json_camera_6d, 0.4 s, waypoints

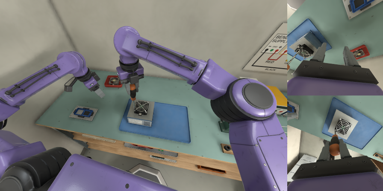R -52 -26 476, -1 64 77, 91 -31 27, 29. L -248 -21 580, 16 53 83, -63 -59 49, 56. Base. Head 16 50. Camera 643, 0 -64 -77
{"right": {"position": [-0.052, -0.026, 0.476], "rotation": [-0.414, -0.702, 0.580, 0.910, -0.311, 0.273], "gripper": 0.029}, "left": {"position": [-0.248, -0.021, 0.580], "rotation": [-0.756, 0.608, -0.242, -0.635, -0.594, 0.494], "gripper": 0.056}, "base": [0.000, 0.000, 0.000], "head": [0.281, 0.872]}

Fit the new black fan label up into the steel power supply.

{"right": {"position": [-0.052, -0.025, 0.477], "rotation": [0.694, -0.551, 0.463, 0.720, 0.535, -0.442], "gripper": 0.019}, "left": {"position": [-0.248, -0.022, 0.580], "rotation": [-0.756, 0.608, -0.242, -0.635, -0.593, 0.495], "gripper": 0.056}, "base": [0.000, 0.000, 0.000], "head": [0.280, 0.872]}
